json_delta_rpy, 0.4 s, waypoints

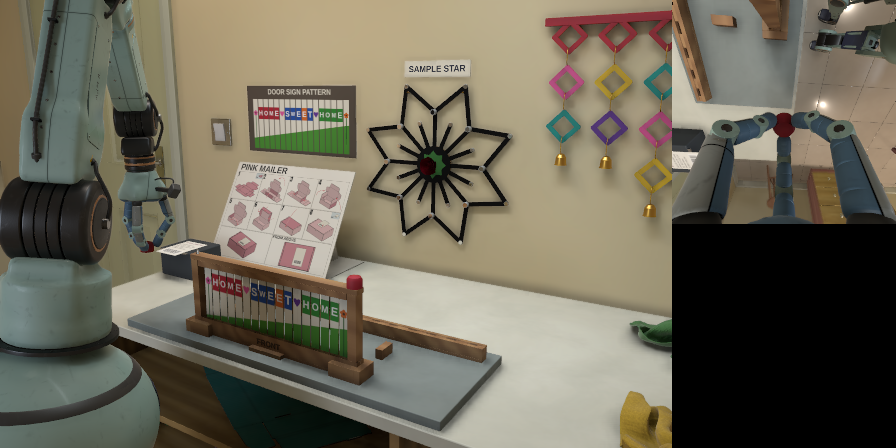R 256 266 192, 0 1 -100, -95 31 0, 22, tips 0 -18 147, 16 9 146, -18 10 146. Base. Camera -364 -849 522, 71 66 -24, 68 -73 -2

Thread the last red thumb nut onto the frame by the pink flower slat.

{"arm": {"position": {"x": 29.0, "y": -75.5, "z": 30.7}, "rotation": {"roll": -0.7, "pitch": 0.1, "yaw": 21.3}, "grip": 0.06, "thumb": {"thumb_x": 0.0, "thumb_y": 5.4, "thumb_z": -2.1}, "index": {"index_x": -6.1, "index_y": -3.4, "index_z": -3.3}, "middle": {"middle_x": 6.8, "middle_y": -4.0, "middle_z": -2.8}}, "base": {"forward": 0.2, "left": 0.3, "turn_left": 0.0}}
